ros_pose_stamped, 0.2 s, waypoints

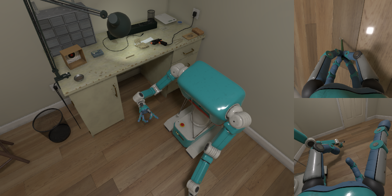R 521 -114 551, 19 97 -18, 47 -25 -85, 24, tips 0 -19 112, 93 0 111, 0 19 111, -96 0 108. L 533 483 115, 25 50 -83, 75 -64 -16, 1, tips 0 7 122, 8 0 123, 0 -8 122, -7 0 122. Camera 881 372 1540, -37 -52 -77, -82 57 1
right_pose: {position: {x: 0.5210, y: -0.1139, z: 0.5507}, orientation: {x: -0.757, y: -0.131, z: -0.228, w: 0.598}}
right_gripper: {position: 0.0243}
right_thumb: {thumb_x: 0.0000, thumb_y: -0.0192, thumb_z: 0.1116}
right_index: {index_x: 0.0933, index_y: 0.0000, index_z: 0.1111}
right_middle: {middle_x: 0.0000, middle_y: 0.0185, middle_z: 0.1112}
right_ring: {ring_x: -0.0962, ring_y: 0.0000, ring_z: 0.1084}
left_pose: {position: {x: 0.5331, y: 0.4833, z: 0.1148}, orientation: {x: -0.878, y: -0.378, z: -0.225, w: 0.188}}
left_gripper: {position: 0.0015}
left_thumb: {thumb_x: 0.0000, thumb_y: 0.0073, thumb_z: 0.1222}
left_index: {index_x: 0.0083, index_y: 0.0000, index_z: 0.1226}
left_middle: {middle_x: 0.0000, middle_y: -0.0076, middle_z: 0.1218}
left_ring: {ring_x: -0.0074, ring_y: 0.0000, ring_z: 0.1223}

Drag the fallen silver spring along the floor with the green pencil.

right_gripper: {position: 0.0241}
right_index: {index_x: 0.0959, index_y: 0.0000, index_z: 0.1087}
right_middle: {middle_x: 0.0000, middle_y: 0.0186, middle_z: 0.1112}
right_ring: {ring_x: -0.0957, ring_y: 0.0000, ring_z: 0.1090}
left_pose: {position: {x: 0.5299, y: 0.4634, z: 0.1152}, orientation: {x: -0.878, y: -0.378, z: -0.230, w: 0.181}}
left_gripper: {position: 0.0002}
left_thumb: {thumb_x: 0.0010, thumb_y: -0.0083, thumb_z: 0.1116}
left_index: {index_x: -0.0137, index_y: 0.0040, index_z: 0.1076}
left_middle: {middle_x: 0.0030, middle_y: 0.0114, middle_z: 0.1088}
left_ring: {ring_x: 0.0128, ring_y: 0.0040, ring_z: 0.1091}
